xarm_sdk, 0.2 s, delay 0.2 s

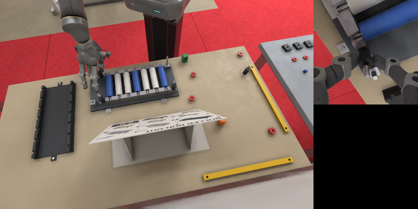R 449 -104 920, 6 2 -100, 98 17 6, 19, tips 0 -22 175, 30 95 176, 0 20 177, -30 95 176. Base. Camera 778 403 1594, -38 -22 -90, -44 90 -3
arm.set_servo_cartesian([449.0, -104.2, 920.2, 176.3, -0.4, 99.6])
arm.set_gripper_position(104)
arm.move_thumb(0.0, -22.3, 175.2)
arm.move_index(30.3, 95.0, 175.9)
arm.move_middle(0.0, 19.7, 177.4)
arm.move_ring(-30.3, 95.2, 176.0)
base.move(0.0, 0.0, 0.0)

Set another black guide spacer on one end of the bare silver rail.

arm.set_servo_cartesian([449.1, -104.2, 945.2, 176.1, -0.4, 99.5])
arm.set_gripper_position(208)
arm.move_thumb(0.0, -32.4, 175.3)
arm.move_index(30.3, 116.5, 163.8)
arm.move_middle(0.0, 29.0, 177.3)
arm.move_ring(-30.3, 113.5, 165.8)
base.move(0.1, 0.0, 0.0)
